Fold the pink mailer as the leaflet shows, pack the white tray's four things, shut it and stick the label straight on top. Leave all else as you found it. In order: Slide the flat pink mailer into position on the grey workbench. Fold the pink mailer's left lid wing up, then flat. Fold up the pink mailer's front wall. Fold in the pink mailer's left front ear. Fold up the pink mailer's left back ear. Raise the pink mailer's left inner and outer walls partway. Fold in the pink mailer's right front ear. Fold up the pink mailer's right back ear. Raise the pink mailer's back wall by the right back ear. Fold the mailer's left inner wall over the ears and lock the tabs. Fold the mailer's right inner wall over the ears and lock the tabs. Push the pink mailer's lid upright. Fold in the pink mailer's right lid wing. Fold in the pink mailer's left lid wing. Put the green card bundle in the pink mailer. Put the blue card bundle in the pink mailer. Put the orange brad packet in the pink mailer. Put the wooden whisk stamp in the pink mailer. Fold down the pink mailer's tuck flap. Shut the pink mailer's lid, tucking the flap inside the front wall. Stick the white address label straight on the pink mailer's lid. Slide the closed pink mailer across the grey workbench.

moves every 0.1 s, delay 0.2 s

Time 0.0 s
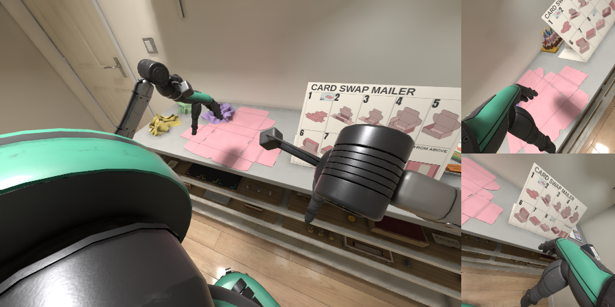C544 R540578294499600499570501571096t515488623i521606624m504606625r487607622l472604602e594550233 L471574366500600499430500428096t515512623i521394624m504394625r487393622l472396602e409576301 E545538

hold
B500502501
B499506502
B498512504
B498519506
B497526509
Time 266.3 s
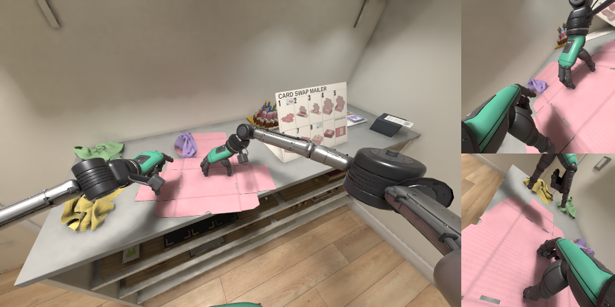C541 R487619354499600501400499502078t515501625i521593625m504594625r488594622l473595607e572557300 L447598334505596526485527405072t515512623i515394624m506457574r490460566l479461560e378557240 E494533

L534514506508503498500t500485498i500511501
L545518503513504497500t500489494i500511497
L552521498516505496500t500490487i500510491
L555519492517506496500t501490485i500512484
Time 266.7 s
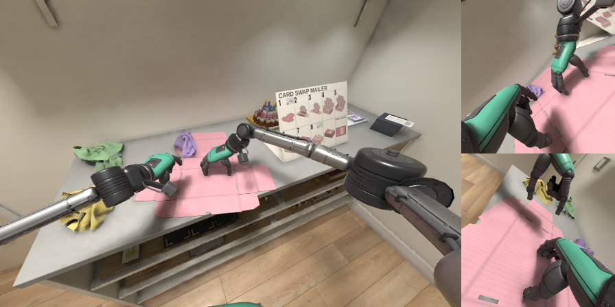C541 R487618354499600501400499502078t515500625i521593625m504594626r488594622l473595607e572557300 L460603336508593536482537409046t515494622i515408625m506457574r490460566l479461560e383566243 E494533

Rm500499500 L555515485516506496500t501492494i500508494e527538498
L554510478515505497500t500489499i501514494m500500498r500500498l500500498e527535495
L553506473512504497500t500499497i501502495m500499500r500500499l501500500e528533493
L550502468510503498500t500497498i501503498m500500499l500500499e528530493
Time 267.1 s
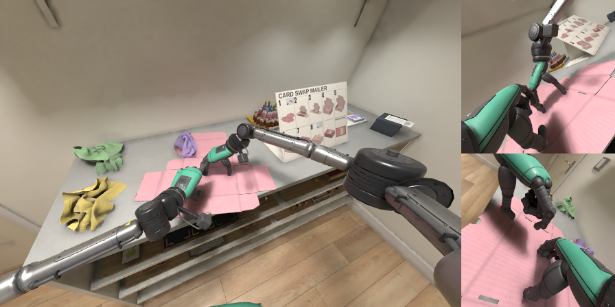C541 R487619354499600501400499502078t515500625i521593625m504594626r488594622l473595607e572557300 L483609331516582555478557421027t516482611i515424613m506457573r490460566l479461559e394582243 E494533

Rm500499499 L543499469507503498500t501487493i502511493m500500498r500500498l500500498
L535499473504502499500t500503498i500497498m500500501r500500501l500500501
Rt500500499 L524504481502501499500
L513511489t500510501
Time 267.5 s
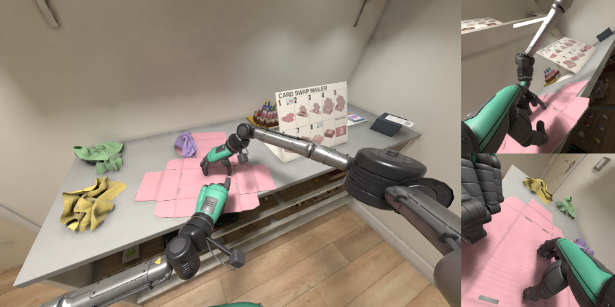C541 R487619354499600501400499502078t515500625i521593625m504593625r488594622l473595607e572557300 L501608319521575562477566428015t516474606i517432606m506456572r490460564l479461558e405593241 E494533

Rm500501500 L504518496501500500500
L501519499
L500516500
hold
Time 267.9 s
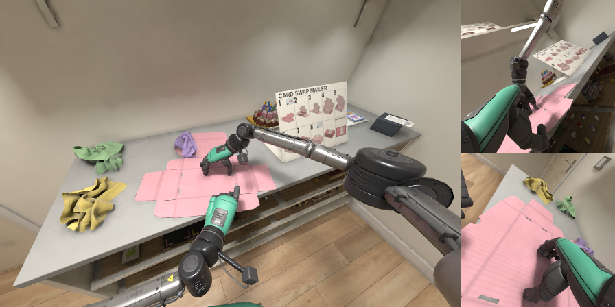C541 R487619354499600501400499502078t515500624i521593625m504593625r488594622l473595607e572557300 L505614316521574563477567429029t516483607i516422607m506456574r490460566l479461560e408596238 E494533

Rm500500501 L500502500
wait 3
Rm500501500
L500499499
hold
hold
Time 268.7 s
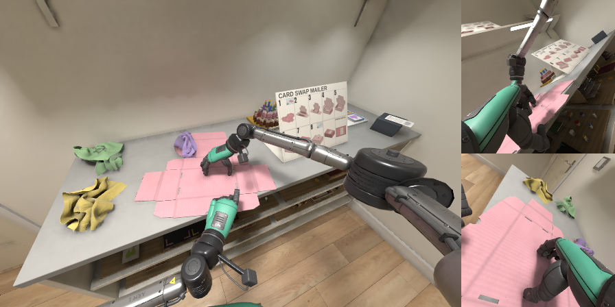C541 R487619354499600501400499502078t515500624i521593625m504593625r488594622l473595607e572557300 L505616316521574563477567429029t516484607i516422607m506456574r490460566l479461560e408596237 E494533

hold
L500509501
R500502500 L500518503e501500500
L499519508
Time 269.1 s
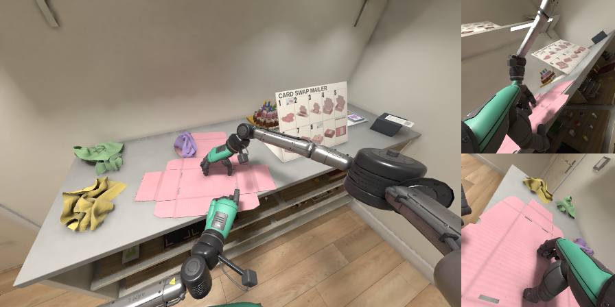C541 R487619354499600501400499502078t515500624i521593625m504593625r488594622l473595607e572557300 L505617316521574564477567429029t516484607i516422607m506456574r490460566l479461560e408596237 E494533

R500503500 L498512513
Rt500500501 L498503516498500501500
L498493517495500502500
L495485515490497503500
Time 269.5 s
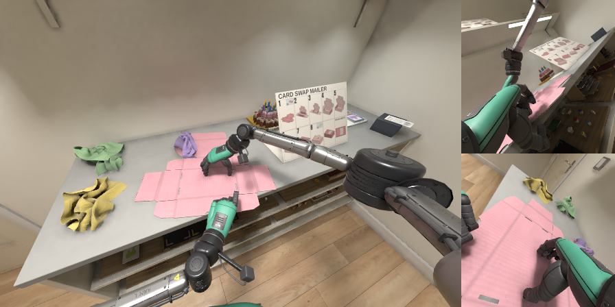C541 R487619355499600501400499502078t515500624i521593625m504593625r488594622l473595607e572557300 L504623320521575563476566429029t516484607i516422607m506456574r490460566l479461560e409596239 E494533

Rt499501500m500502501 L491481511486494504500
L485485506487493503500
R501504499 L478490504491492502500t499499500e493493507
Rt500499500 L473495504493491502500t498499499
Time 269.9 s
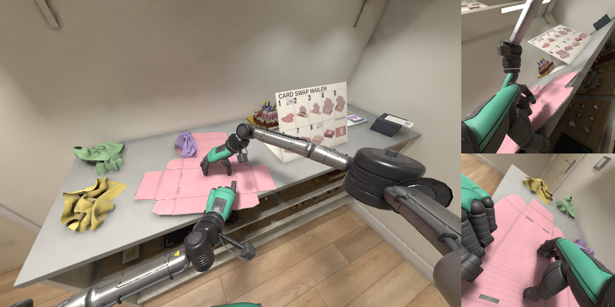C541 R487618355499600501400499502078t515501625i521593625m504595626r488594622l473595607e571556300 L501617324514585551479553418031t517485607i516422607m506456574r490460566l479461560e409594245 E494533

L472496503494491502500
Rt501497500m501499500 L472497501496492501500
Rt502496500 L473497500497492500500t497498498
Rm501498499 L473497500497492501500
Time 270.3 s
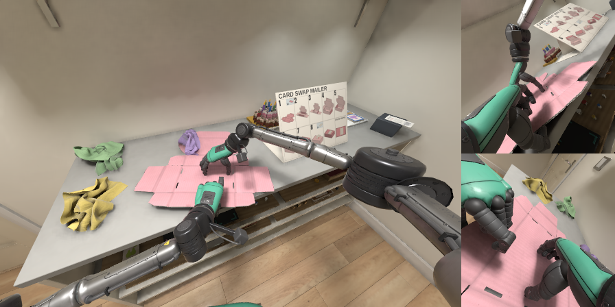C541 R487618355500600501400500502076t514503625i521593625m503595626r488594622l473595607e571556300 L489616325506589546488546412031t517485608i516422607m506456574r490460566l479461560e405592244 E494533

Rt502494499 L473496500498493501500
Rt503494499 L472496500498493500500t497499499e485491495
Rt503493499 L473496499498493500500e485490495
L474494500498493500500
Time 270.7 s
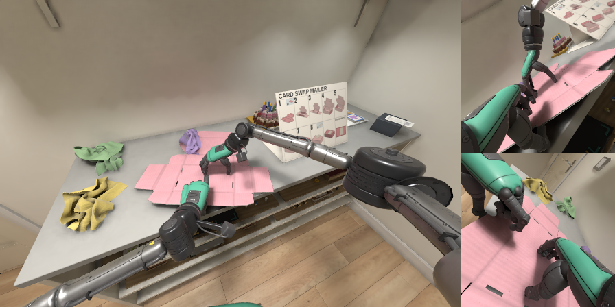C541 R487618354500600501400500502078t514501624i521594625m504593625r488594622l473595607e571556300 L478615325501590543498543410029t515484607i516422607m506456574r490460566l479461560e400589241 E494533

Rt501496500i501498501 L474492501499493500500
Rm500499501 L475491503499493501500
Rt499501500 L478490506499494501500t501500500
Rt498502500 L485489514500496500500t502501500
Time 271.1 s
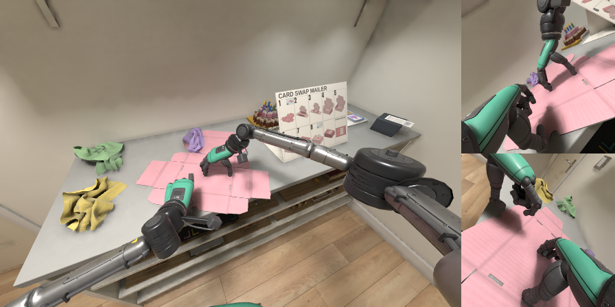C541 R487619354499600501400499502082t517497624i521594626m504594625r488594622l473595607e572557300 L467612325497591542507542410029t514483606i516422607m506456574r490460566l479461560e395586239 E494533

L492489521
Rt498503501 L497493526
Rm499499501 L499497527e507499517
Rt498503500 L499502527e507499515
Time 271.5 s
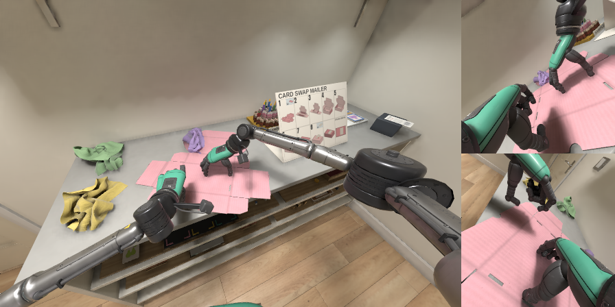C541 R487619354499600501400499502080t516498624i521593626m504594625r488594622l473595607e572557300 L462608333496591542510542410029t516483607i516422607m506456574r490460566l479461560e396585242 E494533

Rt498503500 L498507526e507500512
Rt498503500 L498512523
Rt499503500 L498515519
Rm500499500 L499510511
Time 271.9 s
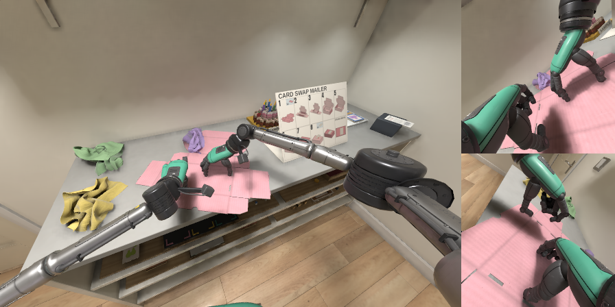C541 R487619354499600501400499502079t515499624i521593626m504594626r488594622l473595607e572557300 L461611343495591542510542410029t516483607i516422607m506456574r490460566l479461560e399585248 E494533

hold
hold
L500500500
R500501501 L500499499
R500493500t500503500 L499492492
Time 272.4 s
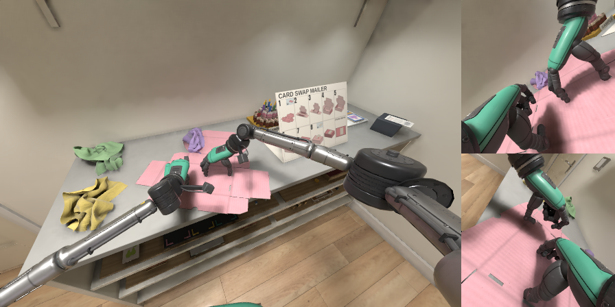C541 R487619354499600501400499502078t515500624i521593626m504594625r488594622l473595607e572557300 L461614346495591542510542410029t516483607i516422607m506456574r490460566l479461560e400586248 E494533

R500484501500501500500 L498486483499501500500
R497482502500508500500t501500500 L497486477498506501500
R494489503500514500500t500498500m500501500 L498491476497512501500
R493499503500516500500 L499498480495516501500
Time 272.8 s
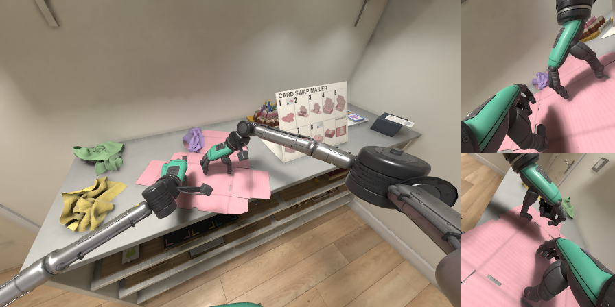C541 R487614355499600501400499506075t515503624i521593626m504593625r488594622l473595607e573555300 L461609340496591541507541409029t516483607i516422607m506456574r490460566l479461560e396583245 E494533

R495507503500513500500 L500502485495518502500
R498513502500508500500t500499500e500501500 L501504488495518502500
R499515500e498503500 L501505487495518501500
R500510500 L500505487494518501500
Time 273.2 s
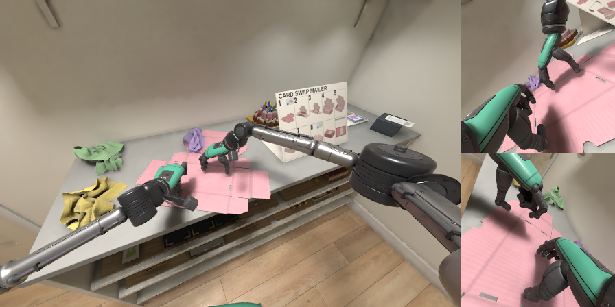C541 R485616356500600501403500524077t515501624i521593626m504594625r488594622l473595607e574554300 L461609333503593535484535408029t516484607i516422607m506456574r490460566l479461560e387575240 E494533

L500505487495519501500
L501505487495519501500
L501505487495518501500
L500505488494518501500
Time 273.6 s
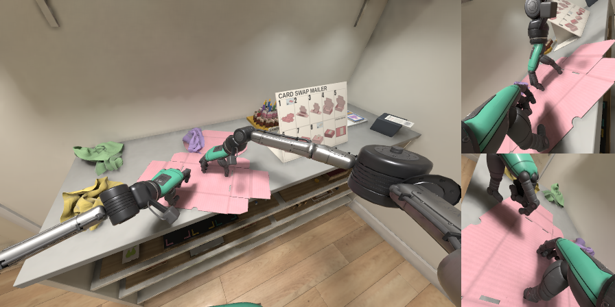C541 R485619356499600501403499525078t515500624i521593626m504593625r488594622l473595607e573555300 L461612327510596527459528413029t516484607i516422607m506456574r490460566l479461560e381567238 E494533

L500506489495518501500
L500510491496515501500
L500514492497511501500e498493503
L500516496498506500500
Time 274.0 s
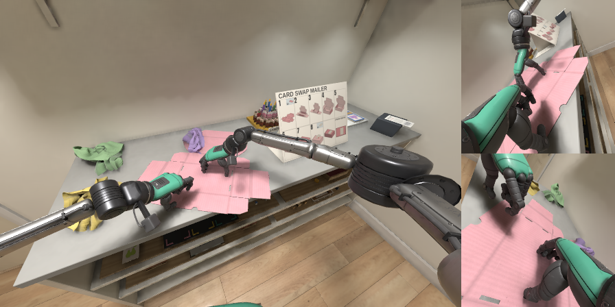C541 R485619356499600501403499525078t515500624i521593626m504593625r488594622l473595607e573555300 L462615322513598518439522424029t516484607i516422607m506456574r490460566l479461560e379561238 E494533

L500517499499503500500
Rt501500500 L501518499
L500517499
L500511500
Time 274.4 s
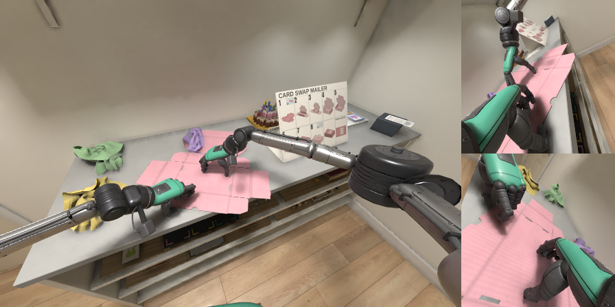C541 R485619356499600501403499525078t515500624i521593626m504593625r488594622l473595607e573555300 L462622320514598515434521428029t516483607i516422607m506456574r490460566l479461560e379562238 E494533

hold
Lt501502501
Lt502503501
L500509501
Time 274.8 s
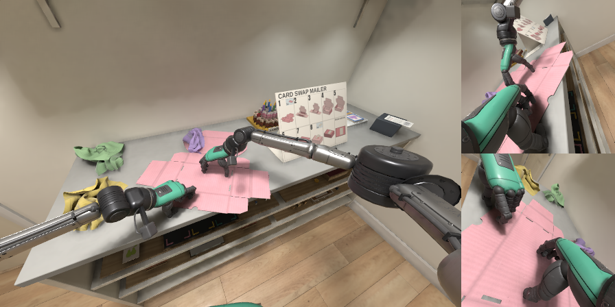C541 R485619356499600501403499525078t515500624i521593626m504594625r488594622l473595607e573555301 L462622321513598515434520428028t515482606i516422607m506456574r490460566l479461560e379562239 E494533

L499506503500499499500t502504501
R500502501 L499502505
Rt499500500 L500501506
R500503501 L500502506t500502501
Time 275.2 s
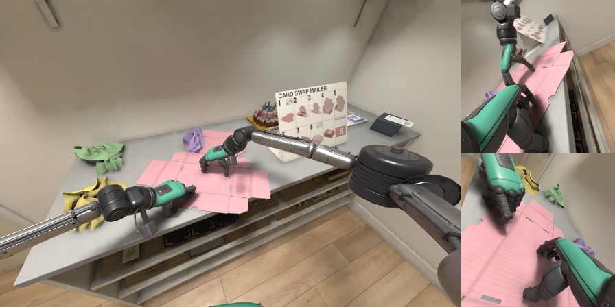C541 R485619356499600501403499525078t516500624i521593626m504594625r488594622l473595607e573555300 L462622321513598515435519427030t517484607i516422607m506456574r490460566l479461560e379562240 E494533

L500502506
L500502507
Lt498500500
L500501503t498499500
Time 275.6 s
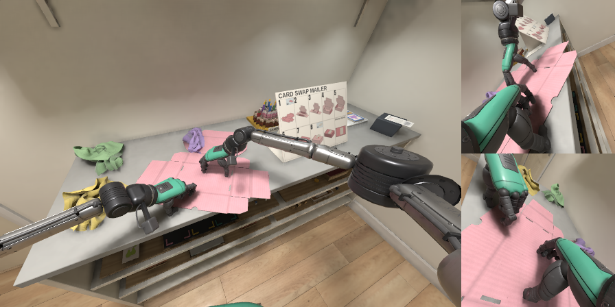C541 R485619356499600501403499525078t515500624i521593626m504593625r488594622l473595607e573555300 L462621323513598515435520427032t518486608i516422607m506456574r490460566l479461560e380563241 E494533

L500498502501500499500
L500493502502500498500t497498499
L500487502503500497500
Rt499501500 L500484502504500497500t498497499
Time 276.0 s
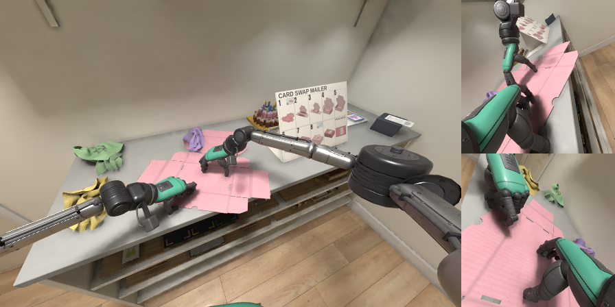C541 R485619356499600501403499525078t515500624i521593626m504593625r488594622l473595607e573555300 L462620324514598516435521427032t517486608i516422607m506456574r490460566l479461560e380562240 E494533

L500483504504500496500t500499500
L500483506505500496500t501500500
L501482509505500495500
Rm501500500 L501483511505500495500
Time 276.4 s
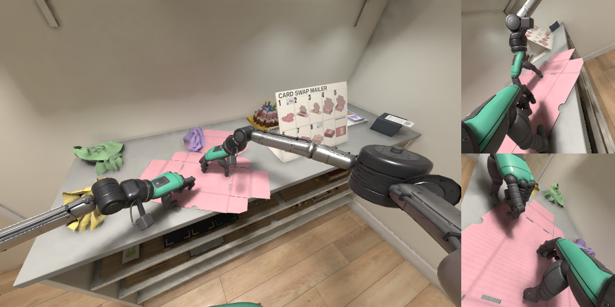C541 R485619356499600501403499525078t515500624i521593626m504594625r488594622l473595607e573555300 L462613326519596522436529429030t515484607i516422607m506456574r490460566l479461560e379560239 E494533

L501484513505500496500
L501487513505500496500
L501492508
Rt499501501i500501500
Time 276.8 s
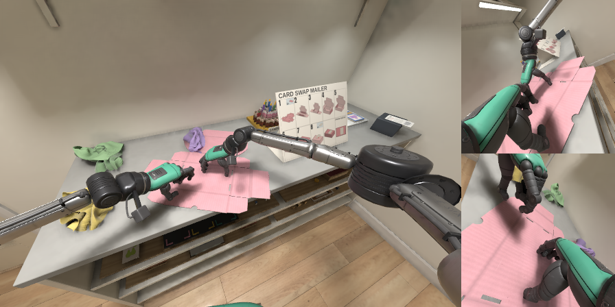C541 R485619356500600501403499525078t515500624i521593626m504594625r488594622l473595607e573555300 L463607331525592529438538431030t516484607i516422607m506456574r490460566l479461560e379559239 E494533

hold
hold
hold
L500500499
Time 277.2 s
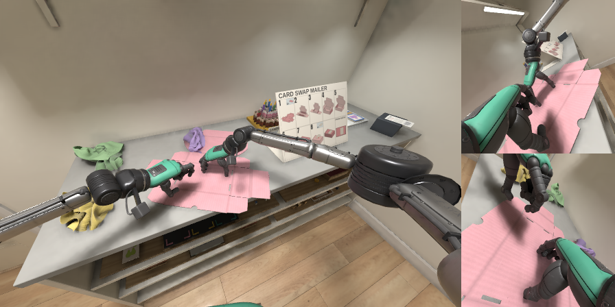C541 R485619356500600501403500525078t515500625i521594626m504594625r488594622l473595607e573555300 L463606331526592529439539431030t516484607i516422607m506456574r490460566l479461560e379559240 E494533

L503497490
L509495481500498500500
Rt500501499 L524498484503494499500
L537504493505489497500e521547498
Rm500499501 L546511496507486496500e536566496
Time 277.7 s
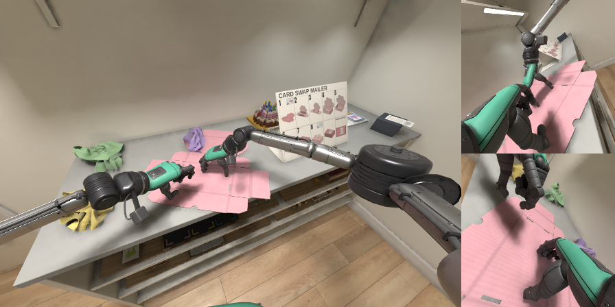C541 R485619356500600501403500525078t515500625i521594626m504593625r488594622l473595607e573555300 L465605327525592530440539430030t516484607i516422607m506456574r490460566l479461560e379562237 E494533

L547515493507483496500
Rm499499501 L545513485508482496500
L541509478508482496500
L535504475507484497500
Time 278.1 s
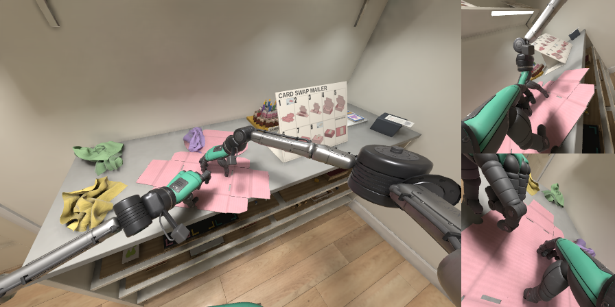C541 R485619356499600501403499525078t515500624i521594626m505593625r488594622l473595607e573555300 L484609324523587543458549424030t516484607i516422607m506456574r490460566l479461560e396589233 E494533

L529502476506487498500
L519507483504491499500
L510513491503495499500
L504517498
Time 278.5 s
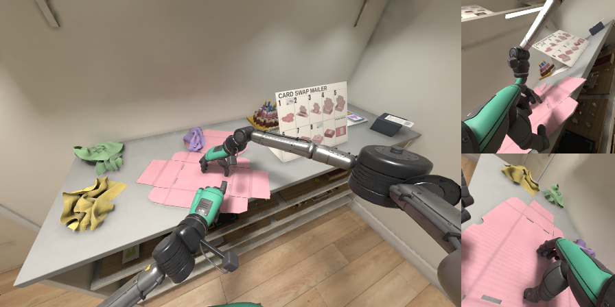C541 R485619356499600501403499524078t514500624i521594626m504593626r488594622l473595607e573555300 L497610315517582555477557422030t516484607i516422607m506456574r490460566l479461560e414602221 E494533

Rt501501501 L501518500
L500519500e499499497
L500521500
L500520502
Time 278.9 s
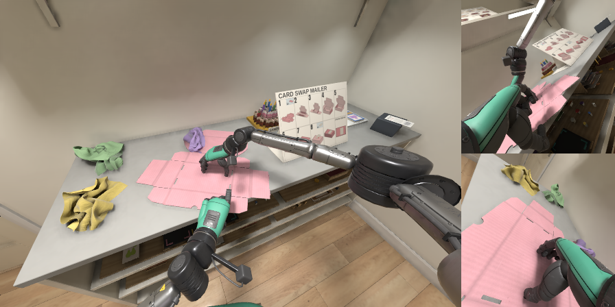C541 R485619356499600501403499524078t514500624i521594626m504593626r488594622l473595607e573555300 L498617314515581557479559422030t516484607i516422607m506456574r490460566l479461560e416603217 E494533

Rm499500500 L500518503
Rt502501500 L500512507
L501506510
Rt502500500 L502501513
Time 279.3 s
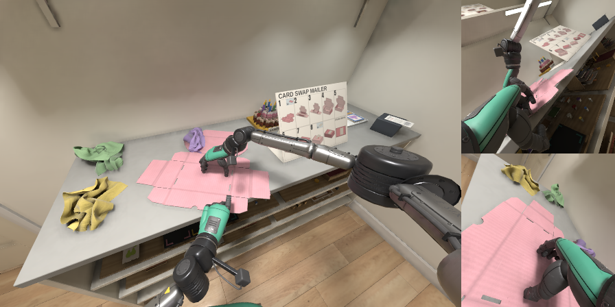C541 R485619356499600501403499524078t514501625i521594626m504593626r488594622l473595607e573555300 L498625315515581557479559422030t516484607i516422607m506456574r490460566l479461560e417603217 E494533

L502500514
L501500513
L501499510
Rm500500499 L501496506m500500502
